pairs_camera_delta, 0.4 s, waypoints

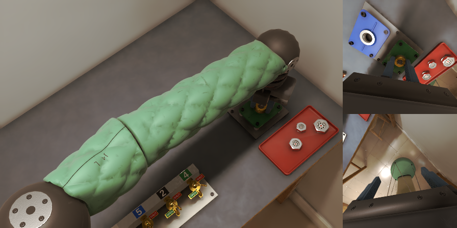R 401 192 392, 10 46 88, 99 -9 -6, 110. L 220 -22 851, 10 46 88, 89 36 -29, 27. Camera 810, -10 -46 -88

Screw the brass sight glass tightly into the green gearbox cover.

R: position x=+0 y=+0 z=+0 rotation rx=+0.0 ry=+0.0 rz=+0.0 | L: position x=+0 y=+0 z=+0 rotation rx=+0.0 ry=+0.4 rz=+0.7 grip=+17
